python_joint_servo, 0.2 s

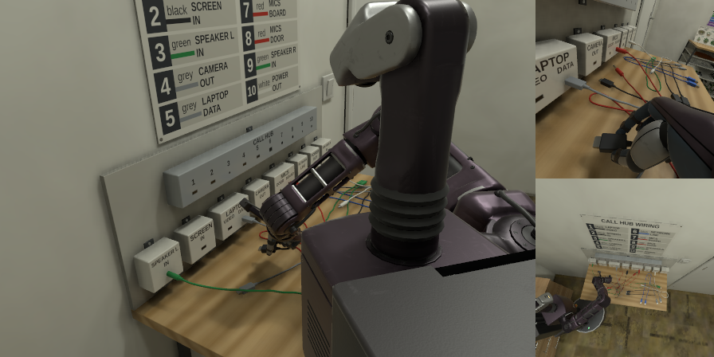R joints 108 7 -126 106 -122 73 -13, 529 27 909, 31 33 -89, 67 -74 -4, 6, tips 10 26 105, 18 53 106, 6 38 52, -8 36 46, -18 35 42. Torso joints 626. Base. Camera -242 187 1422, 90 -18 -40, -22 -97 -5
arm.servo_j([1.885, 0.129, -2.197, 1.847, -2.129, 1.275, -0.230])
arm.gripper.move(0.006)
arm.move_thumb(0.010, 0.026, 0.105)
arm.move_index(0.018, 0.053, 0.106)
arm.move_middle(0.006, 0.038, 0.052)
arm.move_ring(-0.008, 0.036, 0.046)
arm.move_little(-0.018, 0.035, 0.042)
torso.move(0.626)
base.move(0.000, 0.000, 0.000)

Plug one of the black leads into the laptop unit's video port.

arm.servo_j([1.846, 0.099, -2.229, 1.840, -2.177, 1.304, -0.190])
arm.gripper.move(0.000)
arm.move_thumb(0.018, 0.049, 0.096)
arm.move_index(0.017, 0.031, 0.097)
arm.move_ring(-0.009, 0.035, 0.047)
